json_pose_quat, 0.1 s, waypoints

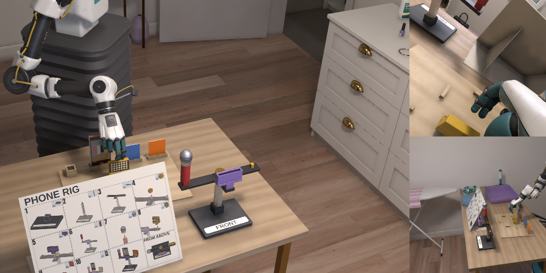R 308 -385 121, 1 0 -100, 65 -76 0, 36, tips 15 21 125, 24 72 125, 6 72 125, -10 40 66, -22 39 59. Base. Camera 1054 -1870 1373, -23 78 -58, 94 32 5
{"arm": {"position": [0.308, -0.385, 0.121], "rotation": [0.000, 0.938, 0.348, 0.004], "gripper": 0.036, "thumb": [0.015, 0.021, 0.125], "index": [0.024, 0.072, 0.125], "middle": [0.006, 0.072, 0.125], "ring": [-0.010, 0.040, 0.066], "little": [-0.022, 0.039, 0.059]}, "base": [0.000, 0.000, 0.000]}

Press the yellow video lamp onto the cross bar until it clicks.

{"arm": {"rotation": [0.000, 0.938, 0.347, 0.003], "thumb": [0.015, 0.022, 0.124], "index": [0.023, 0.073, 0.125], "middle": [0.006, 0.073, 0.125], "ring": [-0.010, 0.040, 0.065], "little": [-0.021, 0.039, 0.059]}, "base": [-0.001, -0.001, -0.001]}
